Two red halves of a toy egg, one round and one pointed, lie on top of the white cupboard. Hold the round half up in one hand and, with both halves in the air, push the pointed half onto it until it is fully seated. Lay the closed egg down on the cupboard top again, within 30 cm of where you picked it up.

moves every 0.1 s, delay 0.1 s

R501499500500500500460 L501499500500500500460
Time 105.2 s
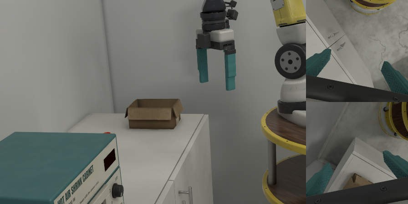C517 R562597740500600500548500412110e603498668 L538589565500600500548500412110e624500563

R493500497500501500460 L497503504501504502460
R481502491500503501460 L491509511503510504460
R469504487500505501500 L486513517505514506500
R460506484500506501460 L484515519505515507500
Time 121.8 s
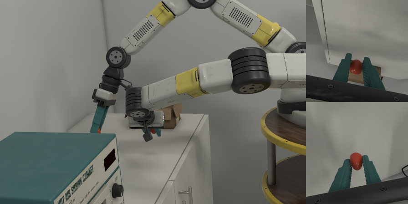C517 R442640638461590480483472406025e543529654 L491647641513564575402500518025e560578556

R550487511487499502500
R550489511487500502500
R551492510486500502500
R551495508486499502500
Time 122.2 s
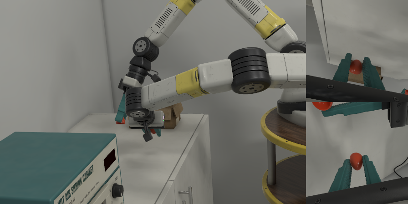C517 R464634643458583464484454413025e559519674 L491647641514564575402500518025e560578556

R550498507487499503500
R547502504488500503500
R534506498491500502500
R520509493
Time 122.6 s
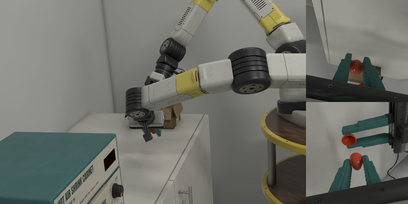C517 R486634647455574449486438422025e575519694 L491647641513564575402500518025e560578556

R510507494
hold
hold
hold
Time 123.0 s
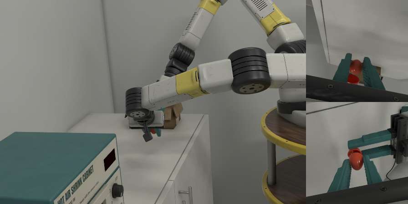C517 R491637645455572447487436425028e578522701 L491647641513564575402500518025e560578556

R501499500
hold
R501500500
R500500500
hold
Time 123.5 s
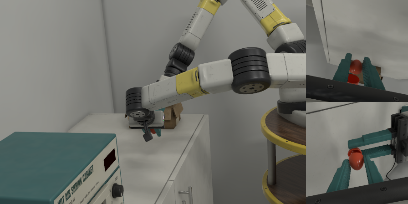C517 R491637645455572446487435425030e577523701 L491647641513564575402500518025e560578556

hold
hold
R501505497
R500510494501501501500
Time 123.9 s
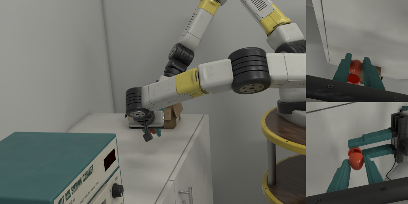C517 R490637645455572447487436425031e577523701 L491647641513564575402500518025e560578556

R499508493
R500504495
R501503496
R501504495
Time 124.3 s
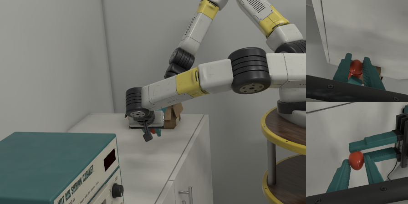C517 R490641642454572447487436424031e575527704 L491647640513564575402500518025e560578556

R500505494
R500506493
R500507493
R501507493
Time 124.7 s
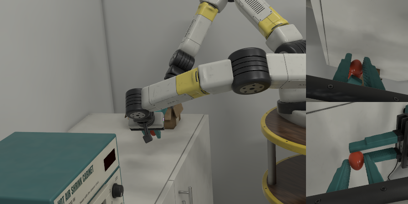C517 R489643641454572448486436424031e574529706 L490649639513565574402500517025e560578556

R501506494
hold
hold
R501499499
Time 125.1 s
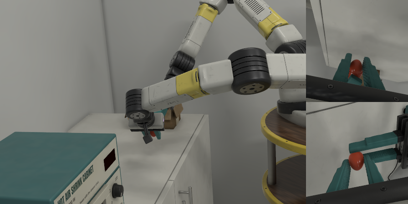C517 R489643641454571448487436424031e574531707 L490649639513566574402500517025e560578556

R502495503
R502494503
R502495503
hold
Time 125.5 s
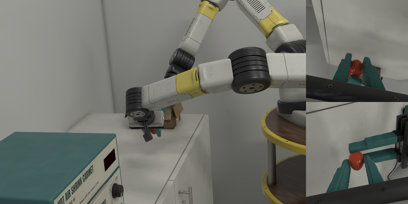C517 R490641642454572448487436424031e575528705 L491647641513565575402500518025e560578556

hold
hold
R501498500500500500532
L502499499500500500500
hold
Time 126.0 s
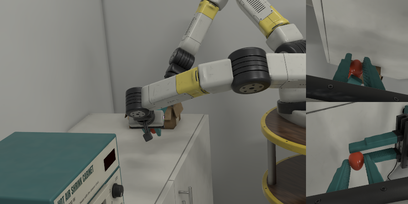C517 R490641642454572447487436424031e575527704 L491647641513564576402500518025e560578556

hold
hold
hold
hold
R502499500
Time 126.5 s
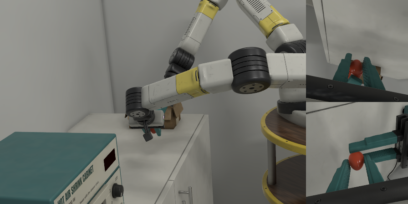C517 R490641642454572447487436424041e575527704 L491647641513564575402500518025e560578556

L501499500
hold
R503495503
R505487510
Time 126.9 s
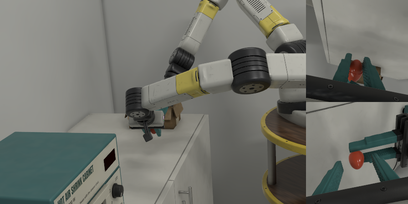C517 R490641643454572447486436424063e575527704 L491647641514564575402500518025e560578556

R509480518
R513476526501500499500
R517475531503499498500 L500501499497500501500
R521476534506498496500 L496504496490501502500
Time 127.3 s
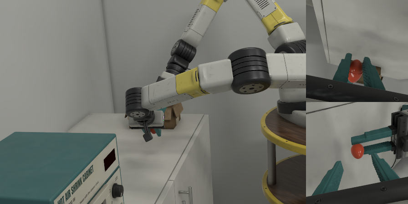C517 R493633651455572448486437424063e582518698 L491647641514564575402500518025e560578556

R525480535507498494500 L494506495485501504500
R527483535508498493500 L494508495483501505500
R527486533508498494500 L494508495483502505500
R526490530507498494500 L494509495482502504500
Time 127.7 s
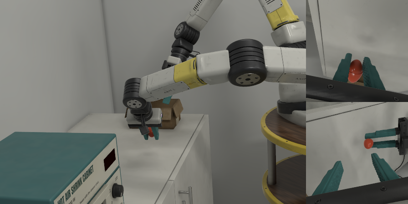C517 R504623668463582456483448417063e592505682 L488651639511580559402499520025e559572568

R520494522505499496500 L495509495482501504500
R510497509 L496509495482501505500
L496509495483502505500
R501499500500500499500 L496509496483502505500
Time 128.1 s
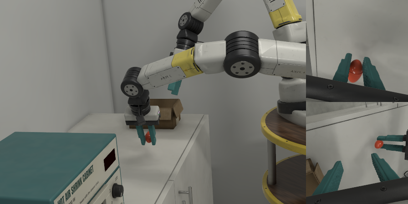C517 R510621676466586460482453414063e594503679 L485655637508592538402499522025e559570578

R501499500 L498509496482501505500
L498508496482501505500
L499509497483502504500
L499509498484502504500
